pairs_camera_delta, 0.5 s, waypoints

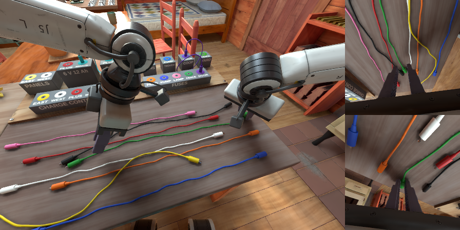R 259 -1 476, 38 28 88, -70 -54 48, 13. L -189 72 346, -51 68 53, 29 72 -63, 25. Base. Head 0 49. Camera 377, 0 -66 -75

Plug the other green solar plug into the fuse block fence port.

R: position x=+44 y=-28 z=-19 rotation rx=-0.1 ry=+0.1 rz=+0.0 grip=-13 | L: position x=+0 y=+0 z=+0 | base forward=+0 left=+0 turn_left=+0.0
